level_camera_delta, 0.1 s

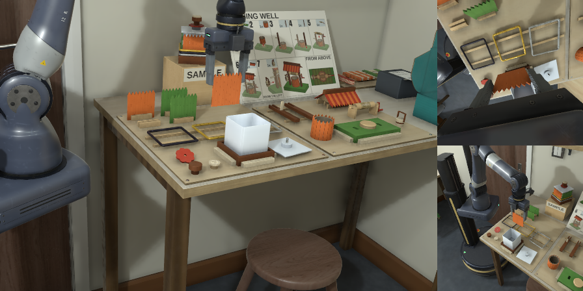R 42 338 1214, 0 100 -1, 87 1 49, 78. Base. Camera 507, 3 39 92, 100 -7 0

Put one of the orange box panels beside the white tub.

R523513491499500500491 B500500500
